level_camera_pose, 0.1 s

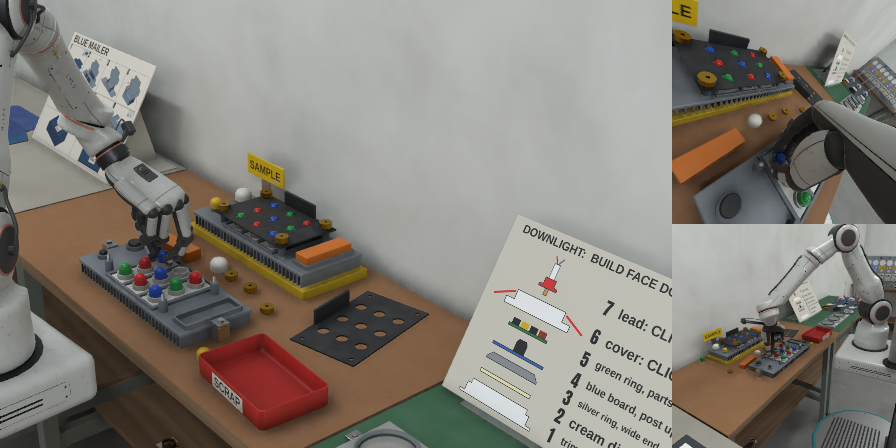R -320 848 1740, 0 100 0, 93 0 -38, 18, tips 22 45 177, 34 85 178, 9 85 177, -15 61 80, -31 59 72. Base. Camera 909, 1 41 91, 100 -1 0
R420712685500600500593500462018t500500500i500500500m500500500r500500500l500500500 B500500500

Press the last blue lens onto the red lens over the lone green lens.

R420708686500600499593500464023t500498500i500503500m500503500r500501500l501500500
